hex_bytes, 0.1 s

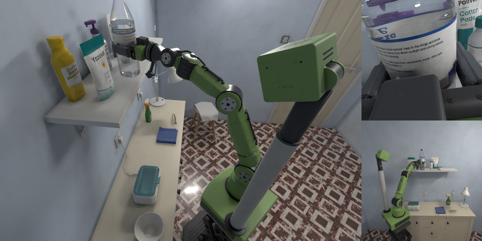R -218 247 748, -87 0 49, 49 0 87, 88. Camera 1081, 3 65 76, 100 -4 0

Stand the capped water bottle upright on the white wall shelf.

7F180580280080080029B
